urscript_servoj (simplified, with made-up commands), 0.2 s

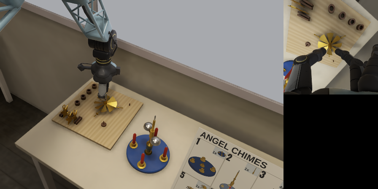R joints 25 59 9 88 -13 31 -12, 776 -236 107, 5 0 -100, 100 4 5, 27, tips 0 -27 176, 30 125 157, 0 24 178, -30 123 159. Torso joints 639. Camera 24 -406 852, 72 1 -70, 10 -99 9
servoj([0.4290, 1.0269, 0.1549, 1.5332, -0.2242, 0.5469, -0.2035])
rq_move(209)
set_thumb([0.000, -0.027, 0.176])
set_index([0.030, 0.125, 0.157])
set_middle([0.000, 0.024, 0.178])
set_ring([-0.030, 0.123, 0.159])
set_torso([0.639])

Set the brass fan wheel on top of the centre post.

servoj([0.4259, 1.0565, 0.1491, 1.5238, -0.2260, 0.5258, -0.2022])
set_middle([0.000, 0.025, 0.178])
set_ring([-0.030, 0.125, 0.156])
